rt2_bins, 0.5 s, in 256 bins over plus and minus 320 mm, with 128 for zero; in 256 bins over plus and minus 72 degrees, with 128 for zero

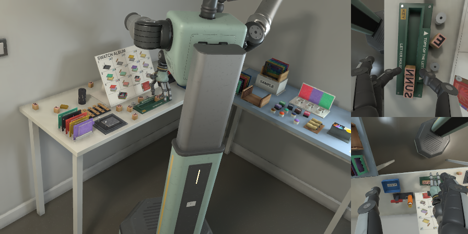R 410 -222 365, 0 0 -100, -50 86 0, 126, tips 0 -75 145, 23 74 147, 0 74 147, -23 74 147. L 464 14 55, -18 12 -98, 85 51 -10, 38, tips 0 31 145, 23 -81 144, 0 -25 146, -23 -80 144. Base. Camera -1231 642 1074, 77 -35 -54, -32 -94 15

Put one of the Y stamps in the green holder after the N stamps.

0 128 128 128 128 128 128 0 128 128 128 128 128 128 128 128 128 128 128 128 99 158 135 116 126 55 185 128 126 128 128 120 122 128 128 128 128 120 123 128 128 128
